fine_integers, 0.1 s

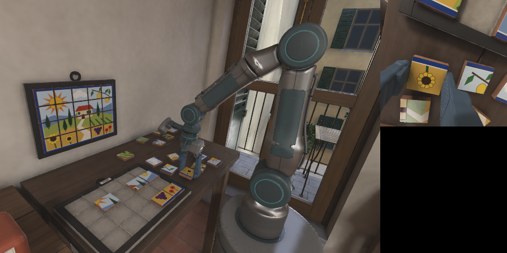R 361 8 888, 8 0 -100, 100 2 8, 55. Base. Camera 27 610 1332, 44 -83 -35, -86 -50 10
36121,813,88844,21573,21963,897,5463,0,0,0

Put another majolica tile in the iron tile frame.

35987,1555,90691,21115,22459,847,4886,18,7,1
